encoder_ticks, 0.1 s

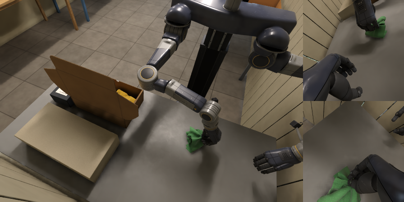R joints 0 75 -89 76 80 -69 -14, 409 109 849, 0 -32 -95, 0 95 -32, 0, tips 16 42 124, 21 53 126, 4 47 125, -13 47 122, -27 49 110. L joints 81 88 -100 85 123 -61 -66, 452 365 902, 0 0 -100, -53 85 0, 40, tips 15 -19 124, 21 -74 126, 4 -74 126, -12 -75 122, -27 -77 109. Torso joints 548. Base. Camera 858 -24 1642, -55 -21 -81, -40 92 4
2050,2903,1035,2917,2956,1258,1887,0,16,42,124,21,53,126,4,47,125,-13,47,122,-27,49,110,2966,3050,914,3010,3448,1352,1298,40,15,-19,124,21,-74,126,4,-74,126,-12,-75,122,-27,-77,109,548,0,0,2048

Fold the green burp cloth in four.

2001,2900,1032,2869,2948,1254,1891,0,20,77,105,19,30,115,5,38,120,-13,48,122,-27,49,110,2966,3050,914,3010,3448,1352,1298,40,15,-19,124,21,-74,126,4,-74,126,-12,-75,122,-27,-77,109,548,0,0,2048
